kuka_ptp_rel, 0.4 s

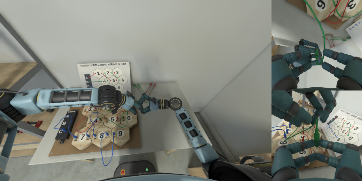R joints -1 20 -11 109 83 -63 7, 452 -46 186, 28 92 -28, 93 -19 31, 4, tips 18 -10 108, 19 11 108, -19 5 107, -19 -5 107. L joints 85 38 -97 123 -121 52 125, 431 -31 226, 34 -51 -79, 86 51 4, 24, tips 19 20 109, 19 -20 109, -19 -20 109, -19 20 109. Torso joints 773. Base. Head -5 48. Camera 132 -7 672, 67 -6 -74, -9 -100 0

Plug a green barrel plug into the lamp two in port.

R: GRIP(0.0)
L: PTP_REL {A1 -1.05, A2 -0.89, A3 -0.36, A4 -1.02, A5 -1.58, A6 -0.25, A7 0.26}
L: GRIP(23.8)
